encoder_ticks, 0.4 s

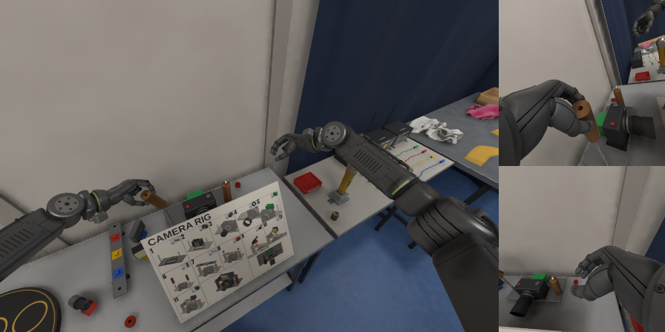R joints 66 25 -64 65 95 -48 18, 643 -22 1120, -24 64 -73, 94 34 -1, 20, tips 12 23 105, 20 55 105, 5 56 105, -9 33 56, -19 34 49. L joints -13 66 -2 97 119 -26 -38, 490 373 1035, 29 -46 -84, -91 16 -39, 24, tips 12 -21 104, 20 -57 105, 5 -59 105, -9 -35 47, -18 -35 43. Torso joints 882. Base. Camera 136 11 1556, 71 8 -70, 11 -99 0
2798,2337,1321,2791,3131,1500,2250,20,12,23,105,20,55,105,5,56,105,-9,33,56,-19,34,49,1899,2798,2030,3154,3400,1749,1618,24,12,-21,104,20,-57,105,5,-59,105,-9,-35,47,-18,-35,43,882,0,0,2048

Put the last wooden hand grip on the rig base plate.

2798,2337,1322,2791,3132,1500,2250,20,12,23,104,20,56,106,5,55,105,-9,34,55,-18,34,48,2216,2851,1752,3096,3209,1623,1932,10,14,-41,98,19,-48,102,5,-48,101,-9,-35,47,-18,-35,43,882,0,0,2048
